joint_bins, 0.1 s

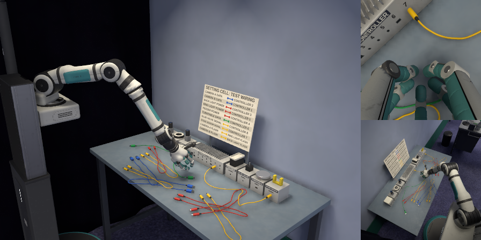R joints 49 72 77 84 25 58, 599 -458 891, 60 -5 -80, -80 5 -60, 22, tips 0 -19 146, 18 -6 146, 11 16 146, -11 15 146, -18 -6 146. Torso joints 878. Base. Camera -459 -1714 1748, 59 73 -34, 78 -63 0

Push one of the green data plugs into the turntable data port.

126 126 129 109 139 127 34 128 128 128 128 128 128 127 127 128 128 128 128 128 128 128 128 128 128 128
